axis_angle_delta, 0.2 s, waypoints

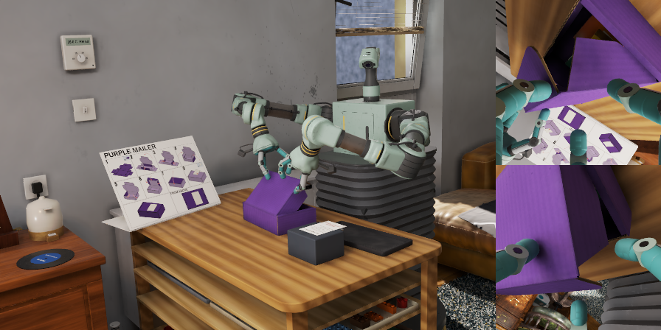R 473 -49 893, -3 43 -90, -93 -34 -14, 79, tips 0 -49 146, 41 22 146, -40 24 146. L 531 128 912, -13 -64 -76, 39 67 -63, 60, tips 0 39 147, 31 -19 147, -33 -19 147. Base. Camera 1606 1417 1312, -56 -81 -20, -81 58 -6

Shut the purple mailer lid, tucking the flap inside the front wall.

right position: -0.3 0.5 1.0; rotation: -0.70 0.41 -0.58 21.4; gripper: 8.5; thumb: 0.0 -0.5 0.0; index: 0.2 0.2 0.0; middle: -0.3 0.2 0.0
left position: 5.4 -2.2 -0.6; rotation: 0.23 -0.53 -0.82 25.0; gripper: 4.4; thumb: 0.0 -0.5 -0.1; index: -0.7 0.5 -0.2; middle: 0.7 0.4 -0.1
base: 0.0 0.0 0.0
